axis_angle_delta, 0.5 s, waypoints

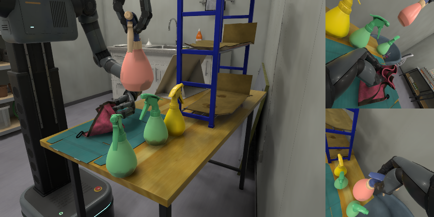R 719 -92 414, -5 10 -99, 78 63 3, 11, tips 16 30 123, 25 58 125, 6 56 124, -13 52 121. L 453 34 95, -14 -98 -17, -98 11 19, 2, tips 14 -28 123, 23 -47 124, 6 -48 125, -12 -45 120. Base. Camera 1148 -534 413, -58 75 -34, 79 61 -1

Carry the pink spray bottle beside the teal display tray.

right position: -9.2 1.0 1.4; rotation: -0.29 -0.17 0.94 32.5; gripper: 0.0; thumb: 0.4 3.5 -1.6; index: -0.2 -2.1 -0.9; middle: 0.0 -1.0 -0.5; ring: 0.0 -0.5 -0.2
left position: 0.0 0.0 0.0; gripper: 0.0; thumb: 0.5 -1.7 -0.5; index: -0.1 0.8 -0.4; middle: 0.0 0.5 -0.3; ring: 0.0 0.0 0.0
base: 0.0 0.0 0.0
